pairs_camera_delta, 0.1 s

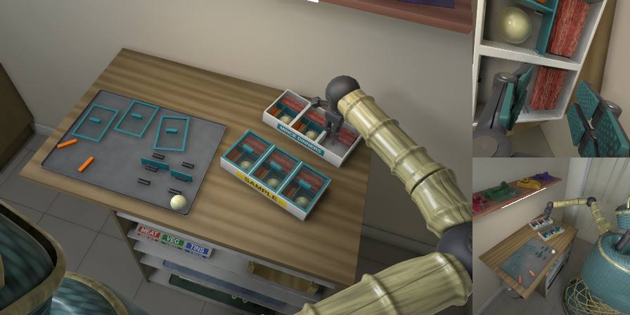R 326 -110 1147, 22 25 94, 59 -80 8, 54. Base. Camera 954, 5 -58 -82

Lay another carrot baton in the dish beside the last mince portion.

position x=-53 y=+3 z=-10 rotation rx=-1.1 ry=+1.4 rz=+3.2 grip=-21 | base forward=+0 left=+0 turn_left=+0.0
